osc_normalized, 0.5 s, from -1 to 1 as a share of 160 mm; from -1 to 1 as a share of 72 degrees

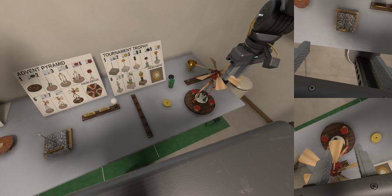R 358 -447 1146, 2 -1 -100, 8 100 -1, 40. L 470 422 1249, 0 0 -100, 0 -100 0, 110. Base. Head -17 54. Camera 119 -22 1491, 56 -17 -81, -30 -96 0

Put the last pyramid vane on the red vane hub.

[-0.168, 0.106, 0.035, 0.001, 0.010, 0.082, 0.28, 0.000, 0.000, 0.000, 0.000, 0.000, 0.000, -1.00, 0.000, 0.000, 0.000, 0.000, 0.000]
